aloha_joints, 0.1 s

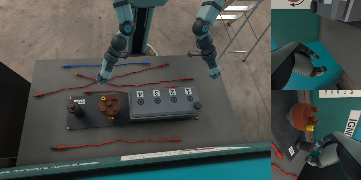R joints 133 1 13 95 44 6 -21, 596 -306 174, -2 -63 -77, 100 -3 0, 14, tips 12 20 105, 13 58 106, 5 36 62, -9 34 55. L joints 128 8 26 91 56 11 -31, 606 289 174, 0 65 -76, -100 1 1, 15, tips 13 -20 105, 12 -58 106, 6 -37 62, -8 -34 55. Torso joints 712. Base. Camera 925 -211 829, -37 11 -92, 10 99 7
[2.237, 0.147, 0.457, 1.590, 0.980, 0.185, -0.533, 0.18, 0.013, -0.020, 0.105, 0.012, -0.058, 0.106, 0.006, -0.037, 0.062, -0.008, -0.034, 0.055, 2.316, 0.020, 0.220, 1.667, 0.775, 0.098, -0.374, 0.18, 0.012, 0.020, 0.105, 0.013, 0.058, 0.106, 0.005, 0.036, 0.062, -0.009, 0.034, 0.055, 0.712, 0.000, 0.000, 0.000]

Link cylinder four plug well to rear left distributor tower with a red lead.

[2.232, 0.143, 0.457, 1.581, 0.980, 0.181, -0.536, 0.18, 0.013, -0.020, 0.105, 0.012, -0.057, 0.106, 0.005, -0.037, 0.062, -0.008, -0.034, 0.055, 2.311, 0.021, 0.218, 1.659, 0.772, 0.096, -0.378, 0.18, 0.013, 0.020, 0.105, 0.013, 0.059, 0.106, 0.005, 0.036, 0.062, -0.009, 0.034, 0.055, 0.712, 0.004, -0.003, 0.000]
